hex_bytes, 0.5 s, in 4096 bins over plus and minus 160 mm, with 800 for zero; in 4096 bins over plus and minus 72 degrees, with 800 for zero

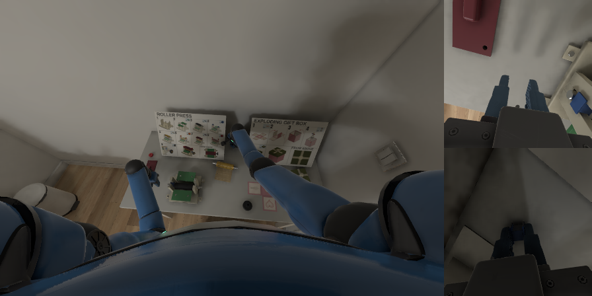R 77 857 563, -4 98 20, 66 18 -73, 20. L -382 821 273, 0 100 0, 100 0 6, 28. Base. Camera 882, 0 85 53, 100 0 0

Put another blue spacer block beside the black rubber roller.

7FC7FA5F2800800800FF6800800800800800800B48800800800
